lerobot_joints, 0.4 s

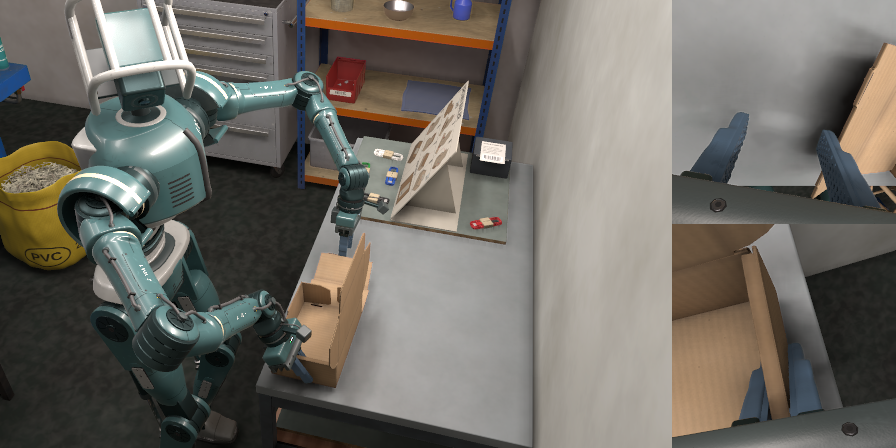R joints 84 46 -125 118 28 -60 103, 447 -201 29, 54 -2 -84, -5 -100 -1, 9. L joints 79 51 -103 101 87 -61 48, 438 203 48, -1 -21 -98, -1 -98 21, 59. Torso joints 484. Base. Camera 673 -1051 1174, -16 76 -63, 97 23 3
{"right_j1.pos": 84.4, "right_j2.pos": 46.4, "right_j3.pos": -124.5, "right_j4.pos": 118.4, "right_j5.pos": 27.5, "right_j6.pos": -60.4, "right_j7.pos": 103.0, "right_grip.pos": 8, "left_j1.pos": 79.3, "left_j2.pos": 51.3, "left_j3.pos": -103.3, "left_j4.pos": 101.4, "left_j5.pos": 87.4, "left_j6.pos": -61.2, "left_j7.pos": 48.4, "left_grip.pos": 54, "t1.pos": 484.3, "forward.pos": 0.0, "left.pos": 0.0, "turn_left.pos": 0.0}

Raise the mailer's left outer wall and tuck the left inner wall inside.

{"right_j1.pos": 83.7, "right_j2.pos": 44.4, "right_j3.pos": -124.7, "right_j4.pos": 117.4, "right_j5.pos": 27.5, "right_j6.pos": -62.4, "right_j7.pos": 102.6, "right_grip.pos": 0, "left_j1.pos": 79.4, "left_j2.pos": 49.4, "left_j3.pos": -97.0, "left_j4.pos": 104.5, "left_j5.pos": 94.8, "left_j6.pos": -58.6, "left_j7.pos": 49.5, "left_grip.pos": 56, "t1.pos": 484.6, "forward.pos": 0.0, "left.pos": 0.0, "turn_left.pos": 0.0}
